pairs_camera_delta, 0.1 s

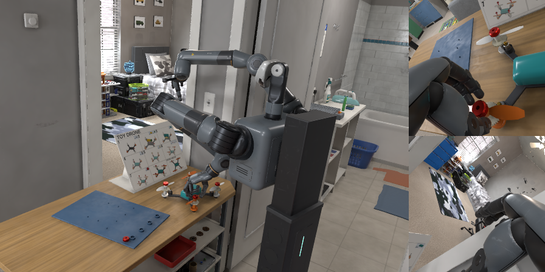R -138 -228 1746, 3 73 69, -26 -66 71, 96, tips 17 -13 122, 29 106 123, 6 107 125, -18 107 121. L -38 266 1516, -10 94 34, 99 10 0, 30, tips 17 -24 123, 26 -70 125, 6 -70 124, -13 -42 59. Base. Camera 828, 8 -94 -32

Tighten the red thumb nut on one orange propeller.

R: position x=+0 y=+0 z=+0 thumb thumb_x=+0 thumb_y=+0 thumb_z=+0 index index_x=+0 index_y=+0 index_z=+0 middle middle_x=+0 middle_y=+0 middle_z=+0 ring ring_x=+0 ring_y=+0 ring_z=+0 | L: position x=-1 y=+1 z=+1 rotation rx=+2.5 ry=-24.2 rz=-8.7 grip=+3 thumb thumb_x=+0 thumb_y=+1 thumb_z=+1 index index_x=+1 index_y=-1 index_z=+0 middle middle_x=+0 middle_y=-1 middle_z=+1 ring ring_x=+0 ring_y=+2 ring_z=+6 | base forward=+0 left=+0 turn_left=+0.0
